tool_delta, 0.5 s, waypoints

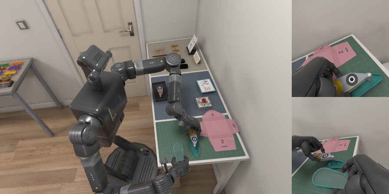R 74 976 436, -4 60 80, 100 0 5, 21, tips 14 24 125, 14 75 125, 6 45 63, -10 43 56, -22 42 51. L 176 990 581, 2 96 -28, -100 0 -8, 22, tips 16 -21 124, 16 -71 125, 7 -45 63, -10 -43 56, -22 -42 51. Base. Camera 1056, -8 73 68, 99 11 0

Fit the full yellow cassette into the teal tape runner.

R500500500500500500484t503525493i504477494m500500500r501499501l501499501 L518499520500500500485t502483496i502518496m500500500r500500500l501501501 B500500500
